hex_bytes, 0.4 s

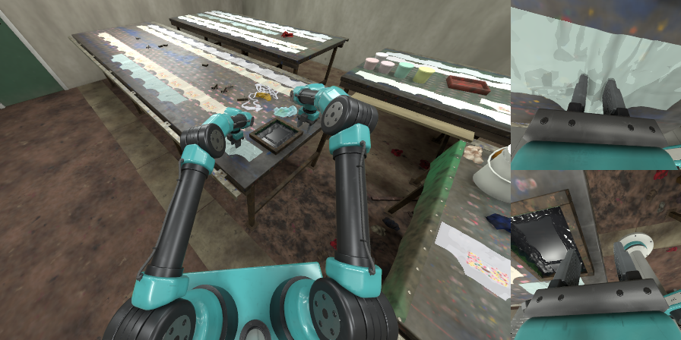R 274 587 776, 0 100 0, 70 0 -72, 55. L -117 702 763, 0 100 0, 71 0 -70, 27. Camera 1495, 0 78 62, 100 0 0

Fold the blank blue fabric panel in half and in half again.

7FF7FF8008008008006AD80680880D8097F8803C56
